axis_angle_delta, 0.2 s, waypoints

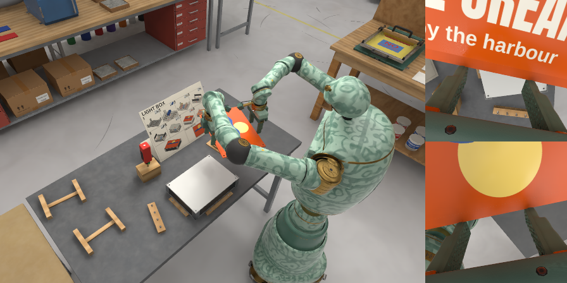R 398 -26 307, -2 -2 -100, 77 -63 -1, 66. L 546 152 308, 1 3 -100, -77 63 1, 66. Base. Camera 125 1012 1305, 29 -62 -73, -88 -48 5

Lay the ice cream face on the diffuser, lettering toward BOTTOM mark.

right position: 0.4 0.4 0.2; rotation: 0.65 -0.69 0.30 1.8
left position: -0.3 -0.6 0.0; rotation: -0.61 0.57 0.55 1.6; gripper: 6.6
base: 0.7 0.3 1.4
